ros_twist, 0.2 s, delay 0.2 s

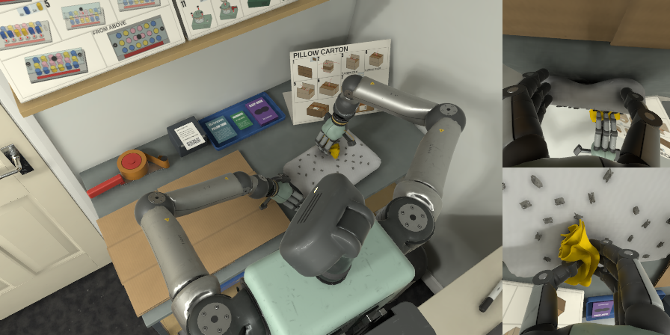R 532 -418 87, 4 11 -99, -13 99 10, 10, tips 0 -11 142, 23 10 146, 0 17 147, -23 10 145. L 448 -229 40, 2 -71 -71, 100 2 0, 110, tips 0 65 145, 23 -63 146, 0 -63 147, -23 -63 146. Camera -100 259 1258, 49 -27 -83, -48 -88 1

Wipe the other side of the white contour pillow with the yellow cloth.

right_twist: {linear: {x: -0.024, y: 0.164, z: 0.002}, angular: {x: 0.00, y: 0.00, z: 0.00}}
right_gripper: {position: 0.000}
right_thumb: {thumb_x: 0.000, thumb_y: 0.000, thumb_z: 0.000}
right_index: {index_x: 0.000, index_y: 0.000, index_z: 0.000}
right_middle: {middle_x: 0.000, middle_y: 0.000, middle_z: 0.000}
right_ring: {ring_x: 0.000, ring_y: 0.000, ring_z: 0.000}
left_twist: {linear: {x: 0.000, y: 0.000, z: 0.000}, angular: {x: 0.00, y: 0.00, z: 0.00}}
left_gripper: {position: 0.110}
left_thumb: {thumb_x: 0.000, thumb_y: 0.000, thumb_z: 0.000}
left_index: {index_x: 0.000, index_y: 0.000, index_z: 0.000}
left_middle: {middle_x: 0.000, middle_y: 0.000, middle_z: 0.000}
left_ring: {ring_x: 0.000, ring_y: 0.000, ring_z: 0.000}
